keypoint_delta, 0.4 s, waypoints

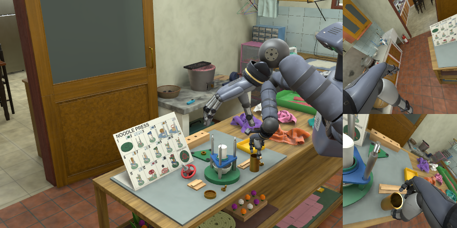R 388 873 1616, 0 100 0, -23 0 97, 35, tips 14 12 124, 15 81 125, 6 43 73, -10 41 64, -22 39 59. L 148 399 930, 0 100 0, 97 0 -26, 96, tips 15 12 123, 21 -106 124, 4 -106 125, -13 -107 122, -28 -104 102. Base. Camera 978, -1 37 93, 100 3 0

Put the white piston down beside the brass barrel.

R415365494515500506484500493t500500500i500500500m500500500r500500503l500500501 L500500500 B500500500
